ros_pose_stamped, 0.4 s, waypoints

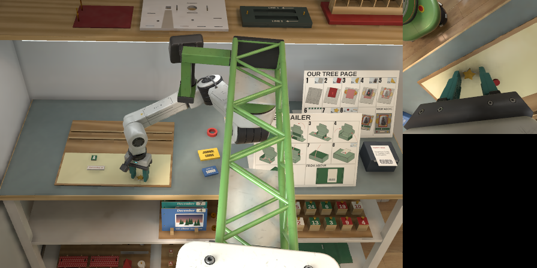R 492 389 819, 0 0 -100, 21 98 0, 43. Base. Camera -694 76 2225, 72 5 -69, 9 -100 3
pose: {position: {x: 0.4922, y: 0.3889, z: 0.8191}, orientation: {x: -0.107, y: -0.994, z: 0.002, w: 0.001}}
gripper: {position: 0.0430}
base: {forward: 0.0000, left: 0.0000, turn_left: 0.000}

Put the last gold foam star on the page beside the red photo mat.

pose: {position: {x: 0.4923, y: 0.3889, z: 0.8192}, orientation: {x: -0.108, y: -0.994, z: 0.001, w: -0.002}}
gripper: {position: 0.0237}
base: {forward: 0.0000, left: -0.0001, turn_left: 0.000}
